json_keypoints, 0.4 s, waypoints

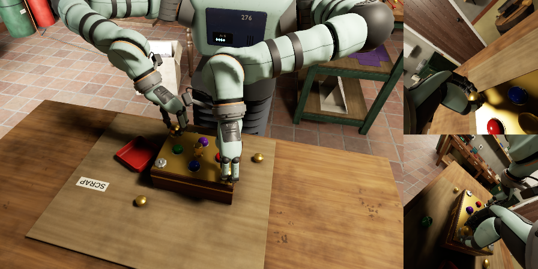R 506 -77 113, 0 -1 -100, 36 93 -1, 17, tips 12 24 104, 21 54 105, 5 54 105. L 606 72 114, 0 0 -100, -91 -41 0, 17, tips 15 -25 104, 20 -54 105, 5 -55 105. Base. Camera 946 119 558, -68 -20 -70, -26 97 -2
{"right": {"points": [505.6, -75.6, 233.4, 499.2, -94.5, 113.6, 512.7, -59.8, 113.2], "thumb": [12.2, 24.3, 103.9], "index": [20.5, 54.2, 105.2], "middle": [4.7, 54.1, 104.9]}, "left": {"points": [606.0, 71.8, 233.7, 588.8, 64.7, 113.7, 622.6, 79.8, 113.7], "thumb": [14.9, -24.8, 104.0], "index": [20.4, -53.8, 105.1], "middle": [5.0, -55.0, 104.7]}, "base": [0.0, 0.0, 0.000]}

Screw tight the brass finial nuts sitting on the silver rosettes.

{"right": {"points": [506.7, -75.9, 232.9, 495.0, -79.9, 113.0, 516.6, -72.5, 112.8], "thumb": [13.7, 37.4, 100.2], "index": [19.0, 46.3, 103.1], "middle": [4.9, 45.6, 102.0]}, "left": {"points": [607.0, 73.9, 233.0, 596.0, 78.9, 113.1, 615.9, 69.1, 113.0], "thumb": [13.0, -39.9, 100.0], "index": [19.0, -46.5, 103.0], "middle": [5.0, -48.8, 102.3]}, "base": [0.1, 0.0, 0.000]}
